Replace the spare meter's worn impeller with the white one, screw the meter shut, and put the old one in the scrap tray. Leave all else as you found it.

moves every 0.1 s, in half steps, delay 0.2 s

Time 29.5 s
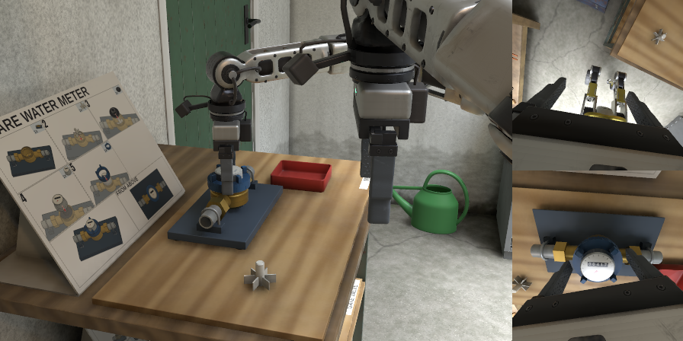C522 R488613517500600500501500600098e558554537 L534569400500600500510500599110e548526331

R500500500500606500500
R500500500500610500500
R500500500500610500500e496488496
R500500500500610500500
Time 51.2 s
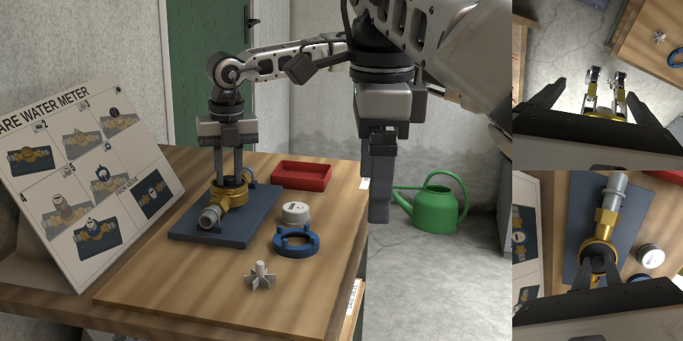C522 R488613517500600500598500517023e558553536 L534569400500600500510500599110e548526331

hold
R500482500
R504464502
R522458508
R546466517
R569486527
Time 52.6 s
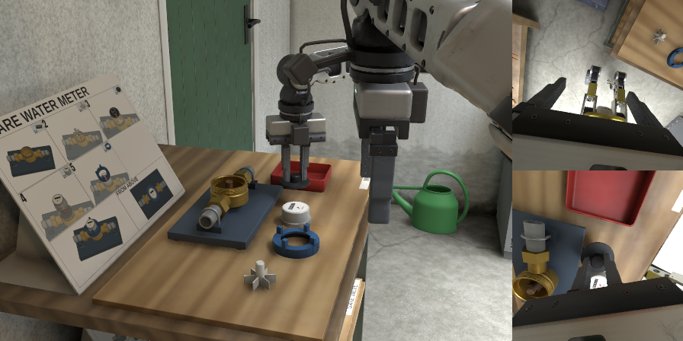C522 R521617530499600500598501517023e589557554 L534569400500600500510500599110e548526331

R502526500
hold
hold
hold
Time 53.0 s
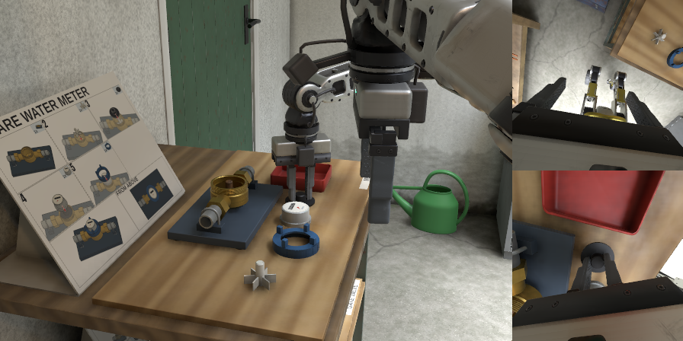C522 R524629531500600500598500517023e591560555 L534569400500600500510500599110e548526331

R500500500500500500521
hold
hold
hold
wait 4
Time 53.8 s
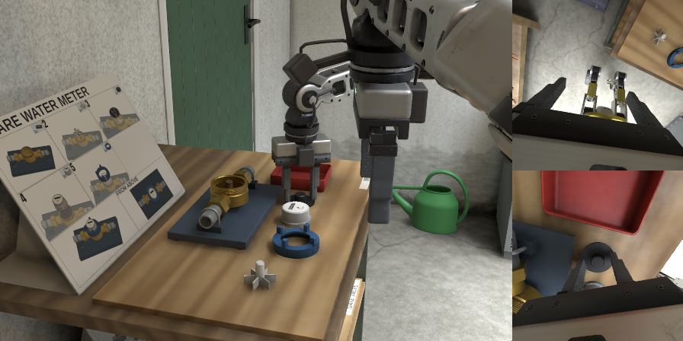C522 R524629531500600500598500517044e591560555 L534569400500600500510500599110e548526331

R500494500
R500482500
R494462498
R486438496
R468428487500500500481e470472489
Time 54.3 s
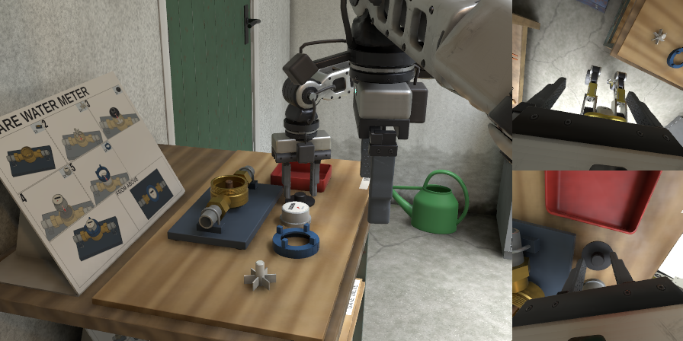C522 R524626531500600500598500517044e591560555 L534569400500600500510500599110e548526331

R444434479e448464481
R425448472
R415464466
R411476464
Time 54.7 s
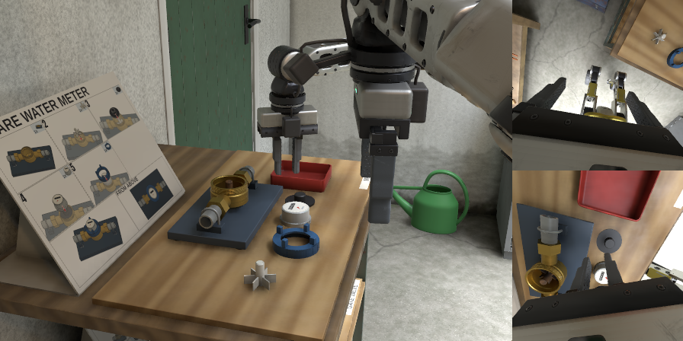C522 R517613529500600500598500517025e585554553 L534568400500600500510500599110e548526331

R409484464
R419500468
R438520477
R462536485
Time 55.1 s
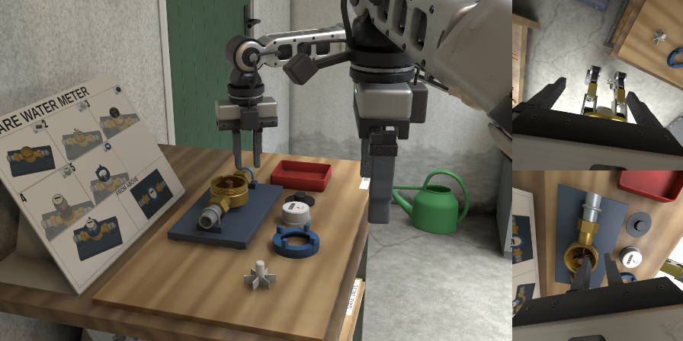C522 R495606520500600500599500517025e566550543 L534569400500600500510500599110e548526331

R484542494
R496538500
R500524502
R502514502
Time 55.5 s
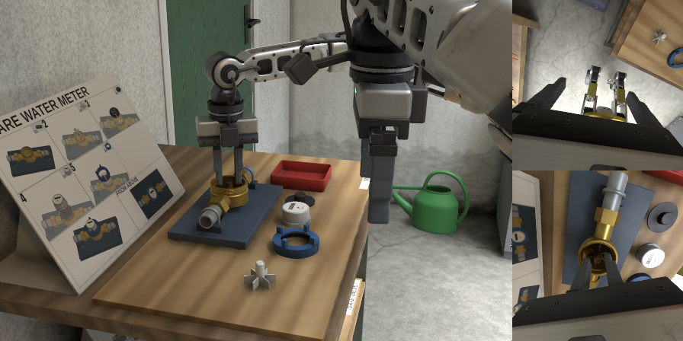C522 R488614517500600500599500517025e557553536 L534569400500600500510500599110e548526331

hold
hold
R500498500500500500475
hold
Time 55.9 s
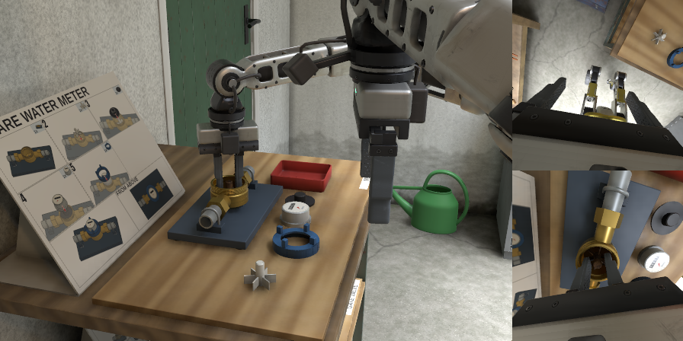C522 R488617517500600500598500517025e558554537 L534569400500600500510500599110e548526331

hold
hold
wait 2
R500486500
R500470500e502482498
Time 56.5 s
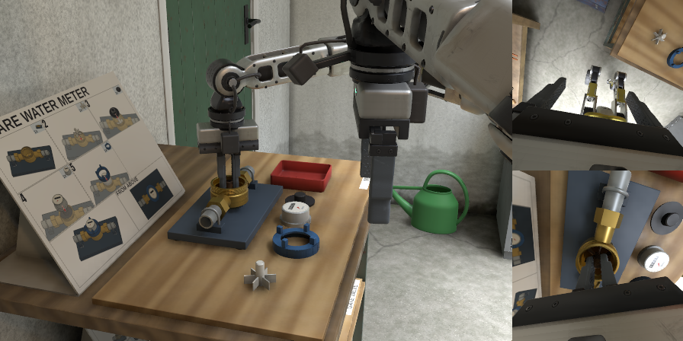C522 R488616517500600500598500517013e558554537 L534569400500600500510500599110e548526331

R500450500e502474496
R504440504e504474498
R518446518
R537460539
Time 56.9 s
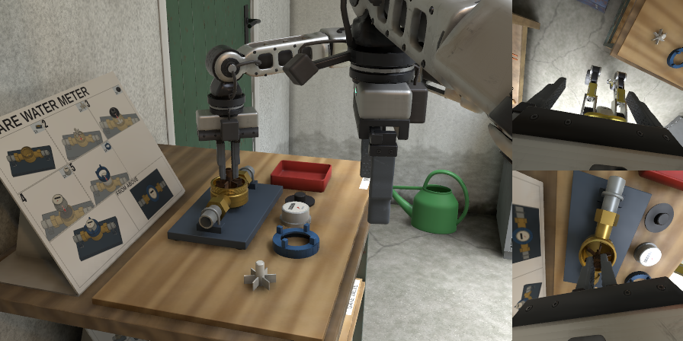C522 R488608517500600500598500517013e558551536 L534569400500600500510500599110e548526331

R555478561
R566494573
R572504578
R574508580
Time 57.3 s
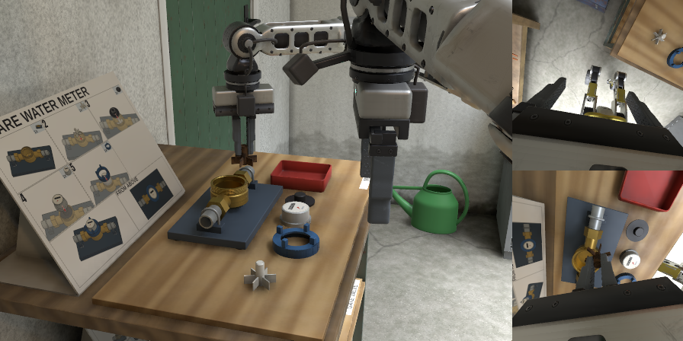C522 R498601528499600500598501517013e566548542 L534569400500600500510500599110e548526331

R572514578
R570520577
R570528575
R565536569
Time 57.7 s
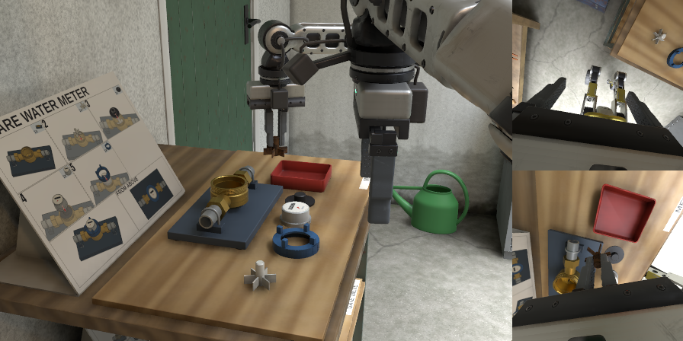C522 R514603545500600500598500517013e583553552 L534569400500600500510500599110e548526331

R547550551
R527556529
R512536512
hold
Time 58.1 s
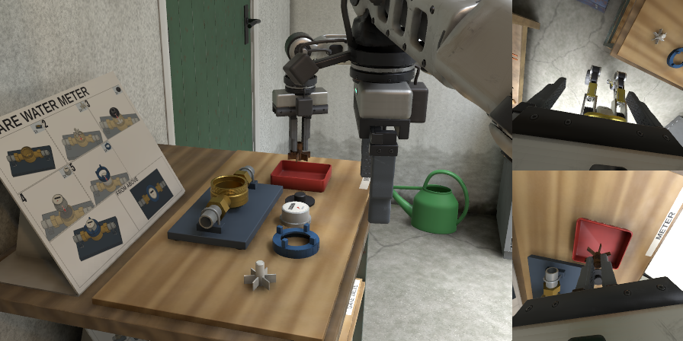C522 R526613558500600500599500517013e597559556 L534569400500600500510500599110e548526331

R500500500
hold
R500502500
R500510500
R500522500
R500532500
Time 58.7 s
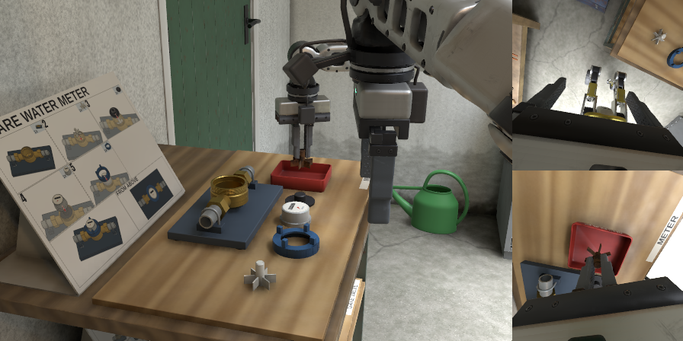C522 R527616559500600500598500517013e599560557 L534569400500600500510500599110e548526331

R500534500
R500526500
R500516500
hold
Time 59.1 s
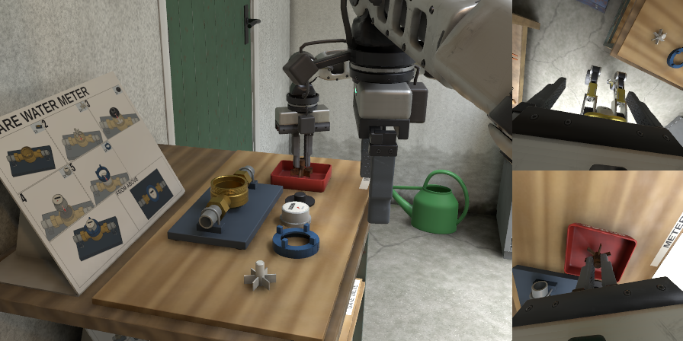C522 R527621559500600500598500517013e599561557 L534569400500600500510500599110e548526331

hold
R500500500
hold
R500500500500500500527
hold
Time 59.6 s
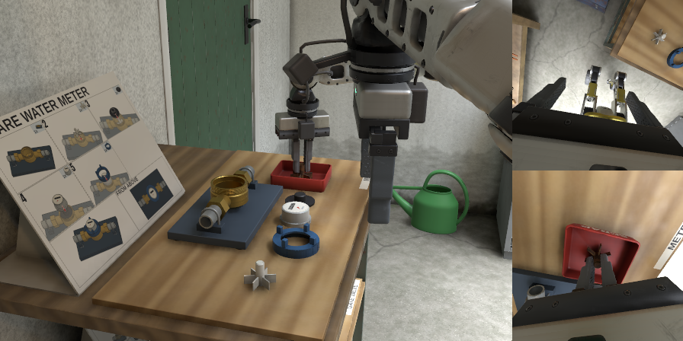C522 R527624559500600500598500517013e598562557 L534569400500600500510500599110e548526331

hold
hold
R500498500
R500482500
R498466496
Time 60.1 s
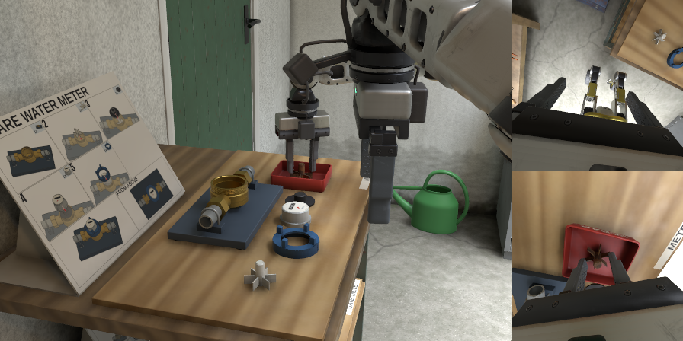C522 R527624559500600500598500517040e598562557 L534569400500600500510500599110e548526331

R495460474e496486498
R487464446e490484498
R482474422e478486496
R478484406e468486493
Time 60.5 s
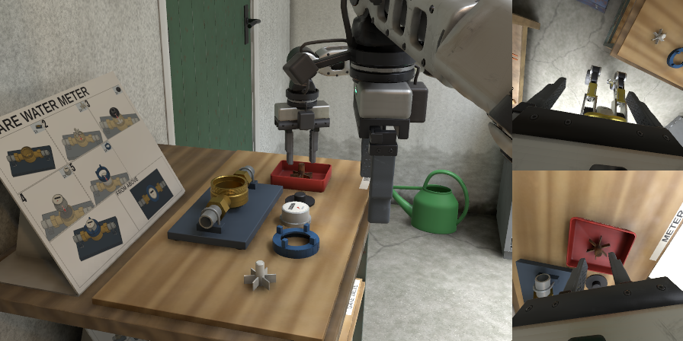C522 R526617555500600500599500517040e598560557 L534568400500600500510500599110e548526331

R476490397e456482489
R476492397e452482487
R476496397e446482483
R476498397e442482479
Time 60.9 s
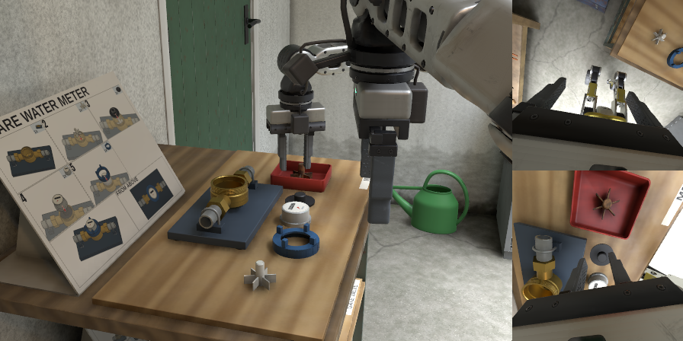C522 R522614537500600501598500517040e591557555 L534569400500600500510500599110e548526331

R476498397e439480473
R476496397e437480469
R476498397e435480463
R476500397
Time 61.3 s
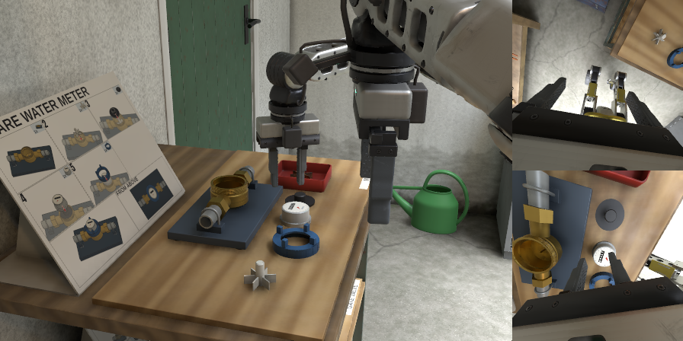C522 R516613511500600501599500517040e579552550 L534569400500600500510500599110e548526331

R476502397
R476502397
R476502397
R476504397
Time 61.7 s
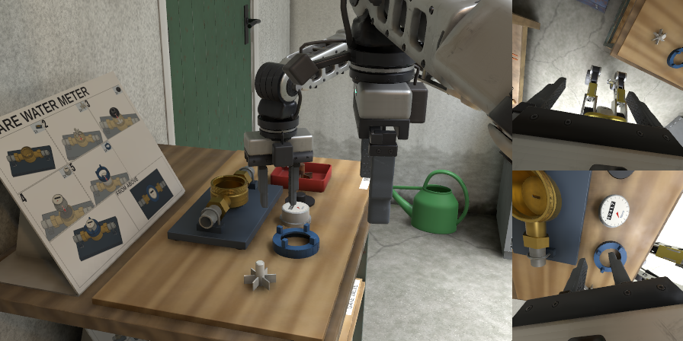C522 R511613489500600501598500517040e563549540 L534569400500600500510500599110e548526331

R476508397e442494427
R476510401e448496425
R480518418e457508435
R485526438e469512449
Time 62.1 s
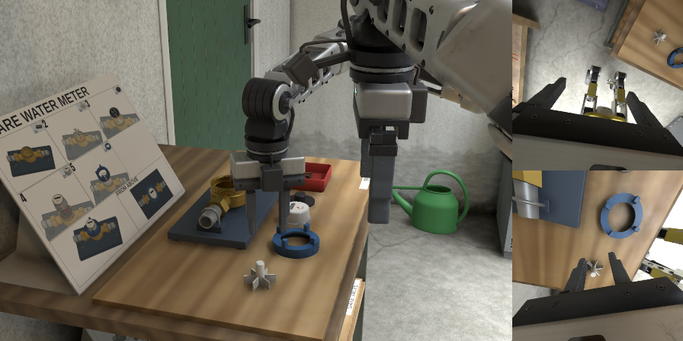C522 R505614466500600501598500517040e549548525 L534569400500600500510500599110e548526331

R493522468
R498512492
hold
R500502502
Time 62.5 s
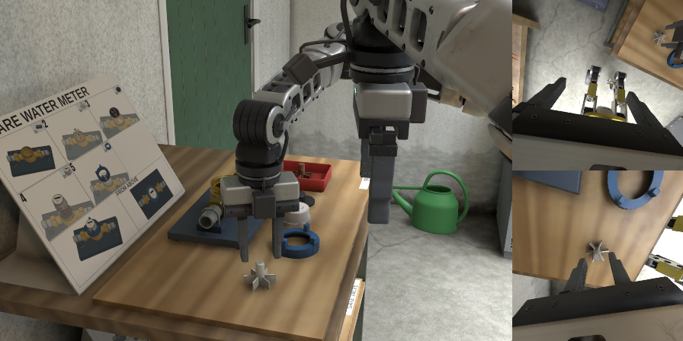C522 R503619455500600501599500517040e542549513 L534569400500600500510500599110e548526331

hold
R500500500
R500502500
R498516500
R498530500
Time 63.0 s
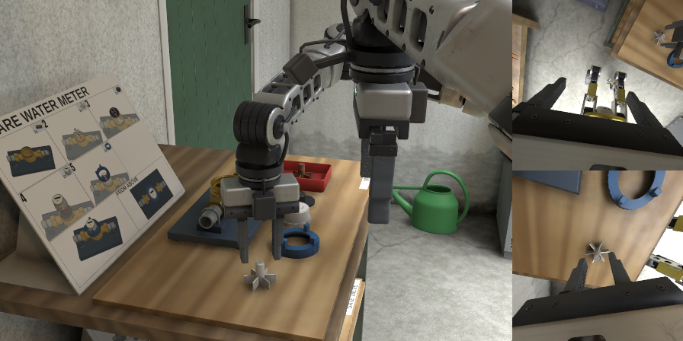C522 R503619455500600500598500517040e542550514 L534569400500600500510500599110e548526331

R498528502
R500518502
R500510500
hold
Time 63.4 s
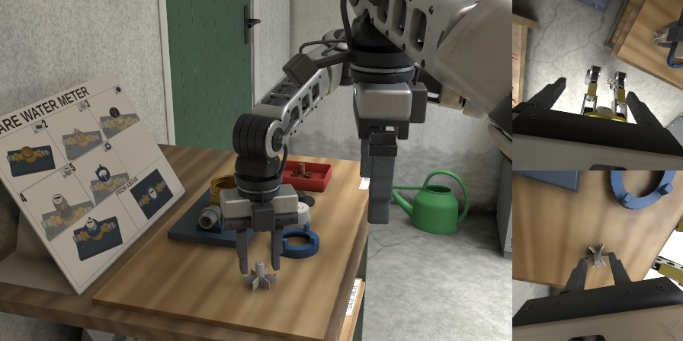C522 R503624455500600500598500517040e541552513 L534569400500600500510500599110e548526331

hold
R500500500500500500460
hold
hold
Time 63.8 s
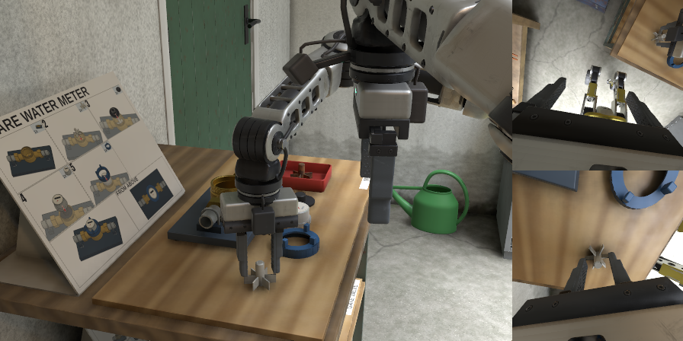C522 R503625455500600500598500517040e541553513 L534569400500600500510500599110e548526331

hold
hold
hold
R498468508
R496436522
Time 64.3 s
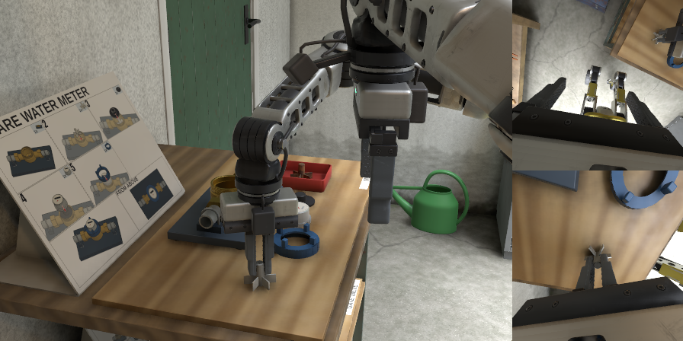C522 R503625455500600500598500517013e541553513 L534569400500600500510500599110e548526331

R491428548
R485436572
R478450588
R478462596
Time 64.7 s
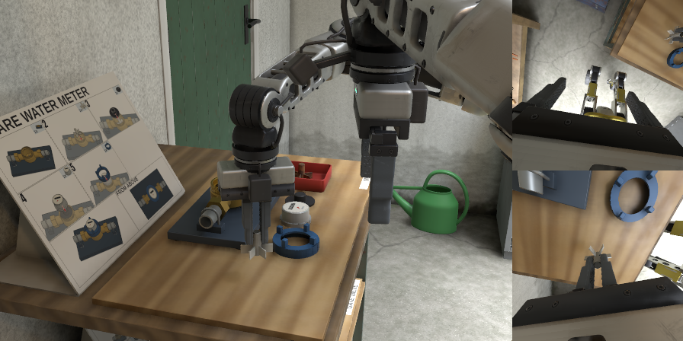C522 R501613462500600500598500517013e544548517 L534569400500600500510500599110e548526331

R478472602e535490543
R476478604
R476482602
R478486604
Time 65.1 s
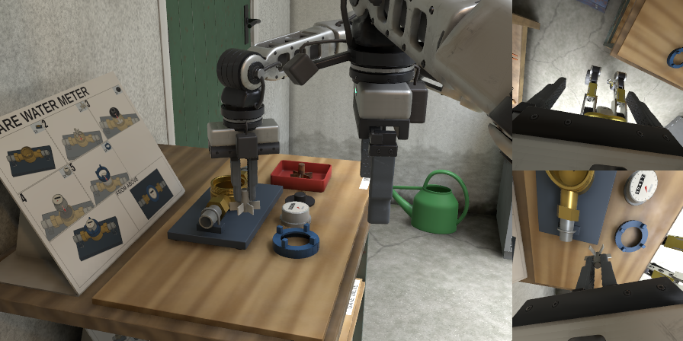C522 R496604484500600500598500517013e552546528 L534569400500600500510500599110e548526331

R476492604
R478500600
R482514582
R487524560
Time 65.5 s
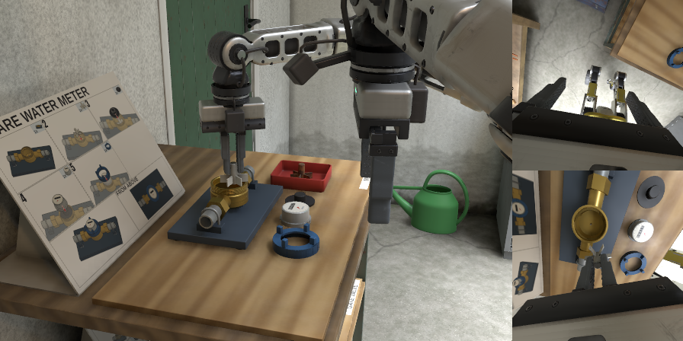C522 R491602504500600500598500517013e557547534 L534569400500600500510500599110e548526331

R491518532
hold
hold
hold
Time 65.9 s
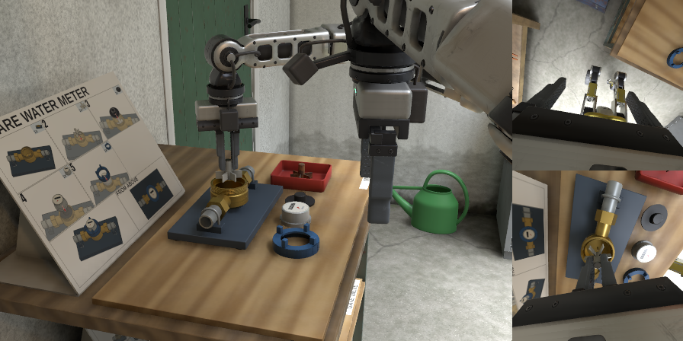C522 R488606518500600500598500517013e558550536 L534569400500600500510500599110e548526331

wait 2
R500504498
R500512498
R500522500
R500530500
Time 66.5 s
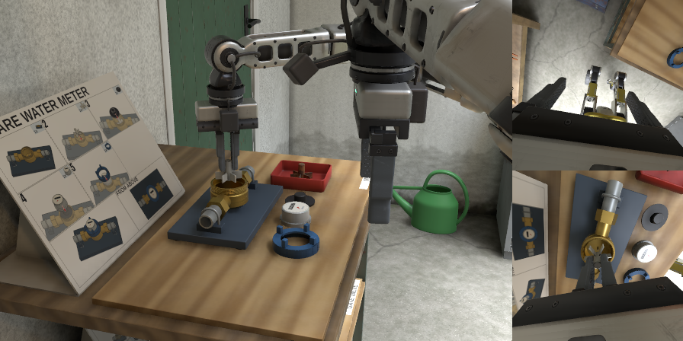C522 R488606517500600500598500517013e558550536 L534569400500600500510500599110e548526331

R500536500
R500536500
R500530500
R500520500
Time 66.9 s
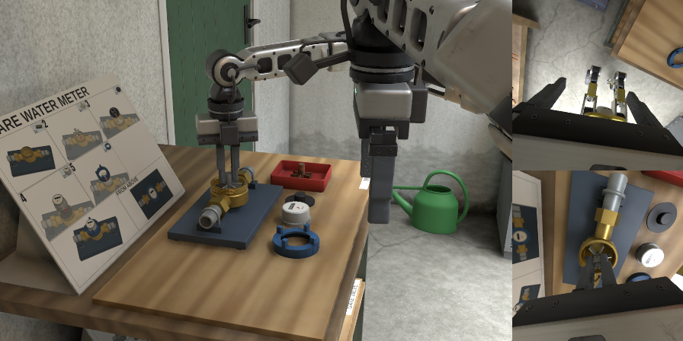C522 R488613517500600500598500517013e558553536 L534569400500600500510500599110e548526331

R500510500
hold
hold
R500502500500500500512
hold
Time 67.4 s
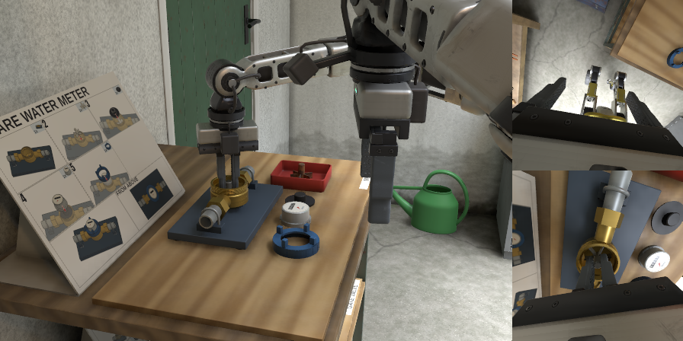C522 R488616517500600500598500517013e557555536 L534569400500600500510500599110e548526331

hold
hold
R500496500
R500478500
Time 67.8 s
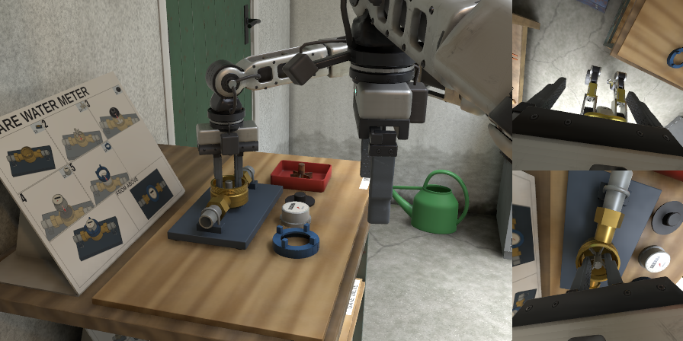C522 R488617517500600500598500517025e557555536 L534569400500600500510500599110e548526331

R504458502498500500519e504476500
R520454508
R542464517
R567482525
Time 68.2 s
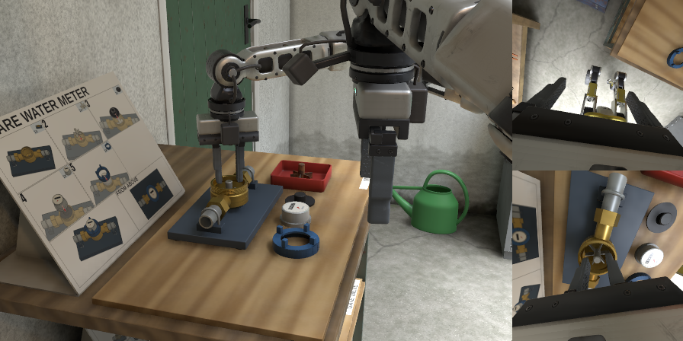C522 R489611518500600500598500517042e558552537 L534569400500600500510500599110e548526331

R585498532
R591512536
R589522536
R585536532
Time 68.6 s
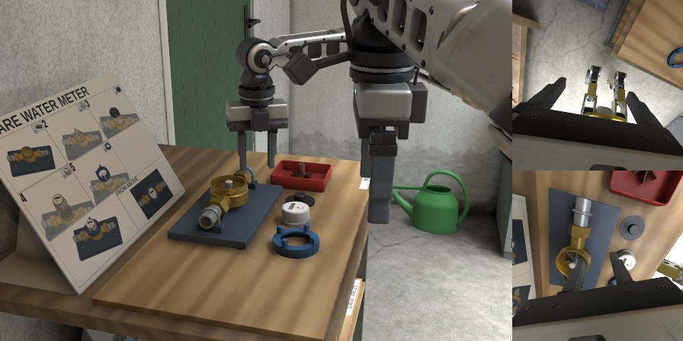C522 R505608524499600500598501517044e571551546 L534569400500600500510500599110e548526331

R575548528
R552558519
R526560511
R510542504
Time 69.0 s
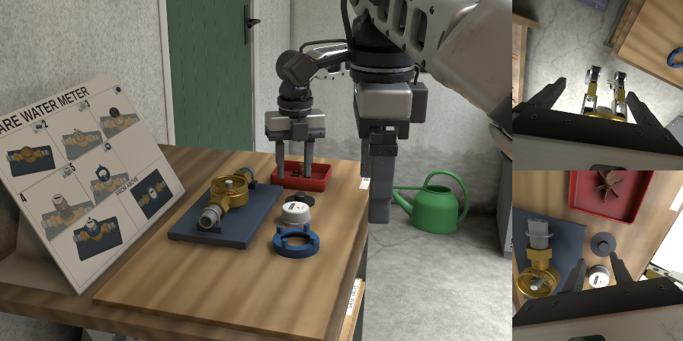C522 R522617530499600499598501517044e589557554 L534569400500600500510500599110e548526331

R502518500
R500504500
hold
hold
